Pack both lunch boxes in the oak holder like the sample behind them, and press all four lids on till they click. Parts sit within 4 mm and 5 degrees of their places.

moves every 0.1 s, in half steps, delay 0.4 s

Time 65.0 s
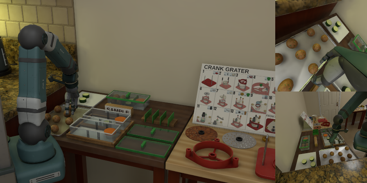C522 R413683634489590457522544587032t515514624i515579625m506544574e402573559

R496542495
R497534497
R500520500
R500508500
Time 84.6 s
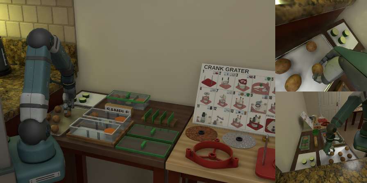C522 R406691654492589455514546588019t515522624i515569625m507544571e403581580

R500480500
R500460500
R505434496500502500500m500501498
R514418492498510501500
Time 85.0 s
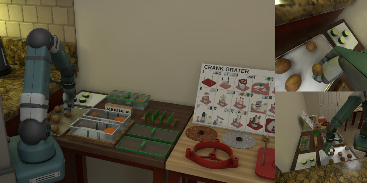C522 R406691654492589455514546588018t515523624i515569626m507544568e403581580

R545426477495530504500
R577450461492550506500
R596476451490562507500t500507499i501492498
R601492447490566507500
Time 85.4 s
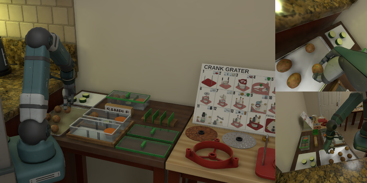C522 R407684654491589455515546588018t515523624i515569626m507544565e402579576

R603500446490568507500
R603502446490566507500
R599506445490564507500
R591512449492560506500
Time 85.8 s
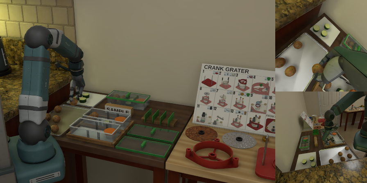C522 R422672646471586458544551574018t515524624i515568625m507545564e406576566

R569518462493546505500
R544522475495530504500
R521516487498514501500
hold
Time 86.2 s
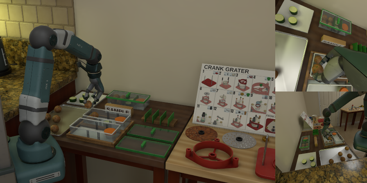C522 R442672635450581471569558543017t515524624i515567625m507545564e412576564

hold
hold
R501520502
R501540502
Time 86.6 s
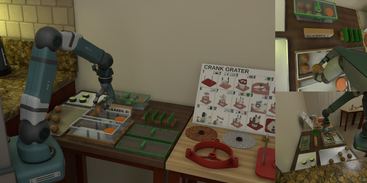C522 R449675631443580479575560527017t515524624i515567625m507545564e414576565

R501552502
R500552500
R498544496
R498532496
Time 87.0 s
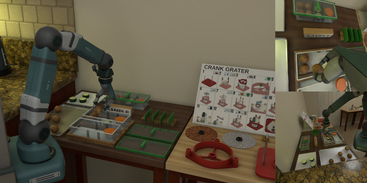C522 R449677631444580479575560528017t515524624i515567625m507545564e415576565

R498518496
hold
hold
hold
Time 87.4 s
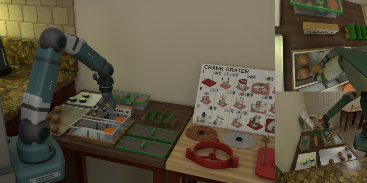C522 R449688631444580479575560528017t515524624i515567625m507545564e418579570

Rt501503499i501497499
Rt500501500i500499500
Rt500498500i500502500
Rt500496500i500504500
Rt500495500i500505500
Rt500497500
